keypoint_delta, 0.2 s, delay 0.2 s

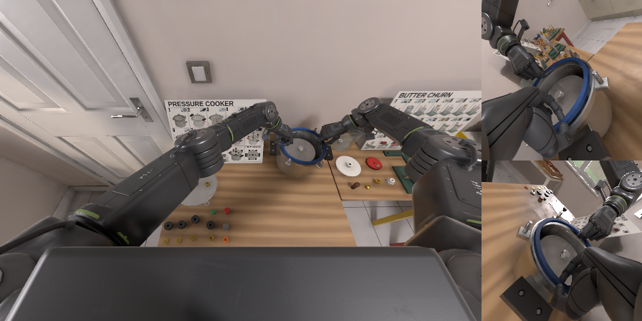R 358 559 428, 1 100 2, -100 1 -1, 0, tips 15 31 91, 15 46 92, 5 38 53, -9 35 47, -18 35 42. L 178 560 427, 1 100 2, -100 1 0, 0, tips 15 -32 90, 17 -48 92, 5 -38 53, -9 -36 47, -18 -35 43. Base. Head 0 58. Camera 694, 0 85 53, 100 0 0

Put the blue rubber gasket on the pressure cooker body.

R500503500505501500496501500t500497500i500502500m500500500r500499500l500500500 L500504500496500500505499500t500502500i500497500m500500500r500500500l501501501 B500500500
